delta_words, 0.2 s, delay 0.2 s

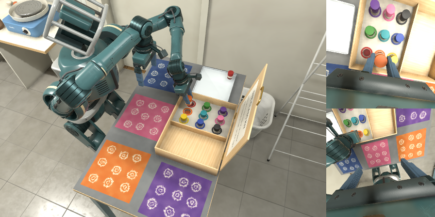R -94 687 708, 0 100 0, -39 0 -92, 110. L 85 963 794, 30 94 -13, -39 0 -92, 32. Base. Camera 1091, -4 79 61, 100 5 0

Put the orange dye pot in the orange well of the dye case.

R right 0 L left 4 down 37 near 2 tipaway 0 close 8 B500500500
